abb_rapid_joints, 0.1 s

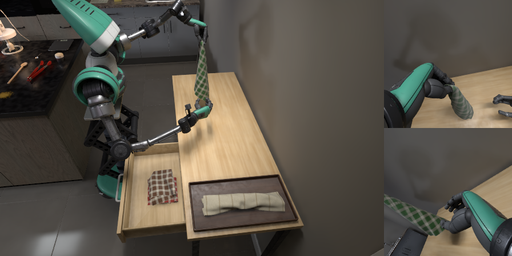R joints 15 36 -15 100 107 -31 24, 543 -116 1058, 10 100 -3, 100 -10 -1, 30, tips 15 24 125, 21 69 125, 4 70 125, -12 70 121, -28 72 109. L joints 100 36 -60 93 66 -87 70, 567 80 1305, 16 -38 -91, -98 -19 -9, 0, tips 17 -41 125, 25 -50 126, 4 -47 125, -12 -46 122, -28 -49 109. Torso joints 317. Base. Camera 354 -1139 1863, 9 71 -70, 99 -12 0
T_ROB_R: MoveAbsJ [15.3,36.1,-15.1,100.3,106.6,-31.4,23.7], vmax, fine, tool0;
T_ROB_R: g_MoveTo 30.3;
T_ROB_R: Set_thumb [15.3,24.0,124.5];
T_ROB_R: Set_index [20.8,69.1,125.5];
T_ROB_R: Set_middle [3.8,69.6,125.2];
T_ROB_R: Set_ring [-12.2,69.8,121.5];
T_ROB_R: Set_little [-27.6,71.6,109.2];
T_ROB_L: MoveAbsJ [99.7,35.6,-59.6,92.8,65.9,-87.1,70.1], vmax, fine, tool0;
T_ROB_L: g_MoveTo 0.0;
T_ROB_L: Set_thumb [16.9,-41.0,124.7];
T_ROB_L: Set_index [24.6,-50.1,125.7];
T_ROB_L: Set_middle [4.2,-46.9,125.2];
T_ROB_L: Set_ring [-12.5,-46.4,122.0];
T_ROB_L: Set_little [-27.9,-49.2,109.3];
Set_torso [317.2];
Set_base [0.0,0.0,0.0];

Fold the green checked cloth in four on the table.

T_ROB_R: g_MoveTo 30.5;
T_ROB_R: Set_thumb [15.1,23.9,124.5];
T_ROB_R: Set_middle [4.4,69.9,125.4];
T_ROB_R: Set_ring [-12.0,69.9,121.8];
T_ROB_R: Set_little [-27.4,71.1,109.0];
T_ROB_L: MoveAbsJ [102.0,32.9,-61.5,89.7,65.1,-90.9,69.4], vmax, fine, tool0;
T_ROB_L: Set_thumb [17.7,-68.3,112.1];
T_ROB_L: Set_index [19.6,-35.7,119.6];
T_ROB_L: Set_middle [4.7,-40.4,121.3];
Set_base [-0.2,0.0,0.0];
